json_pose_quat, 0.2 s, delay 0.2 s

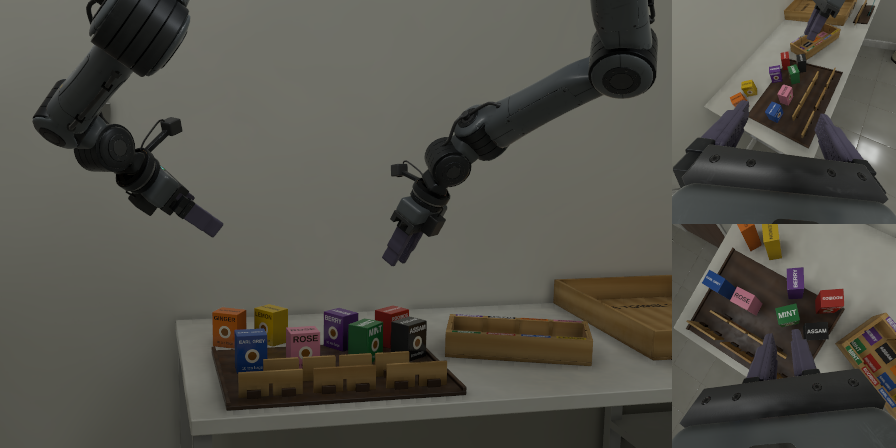R 423 88 223, 18 47 -87, 93 -36 0, 24. L 146 357 329, 74 -37 -56, -59 -75 -29, 94. Base. Camera -1247 -286 568, 95 28 -17, 28 -96 1
{"right": {"position": [0.423, 0.088, 0.223], "rotation": [0.147, -0.798, -0.544, -0.214], "gripper": 0.024}, "left": {"position": [0.146, 0.357, 0.329], "rotation": [0.024, 0.808, -0.354, 0.470], "gripper": 0.094}, "base": [0.000, 0.000, 0.000]}

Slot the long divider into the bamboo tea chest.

{"right": {"position": [0.424, 0.088, 0.223]}, "base": [0.013, -0.078, 0.255]}
